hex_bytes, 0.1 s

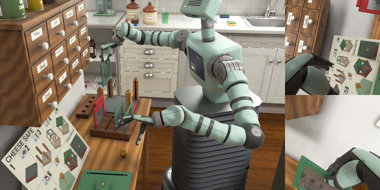R -200 546 1467, -11 94 -33, -98 -4 21, 1, tips 12 33 104, 17 46 106, 3 47 105. L -58 644 926, -63 71 -32, 76 50 -41, 81, tips 13 10 103, 18 -89 104, 3 -90 105. Base. Camera 1583, 0 45 89, 100 0 0

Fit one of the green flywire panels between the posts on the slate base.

7A18547E67F68067F5FFF800800800800800800800800800800800800800800800000800800800800800800800800800800800800
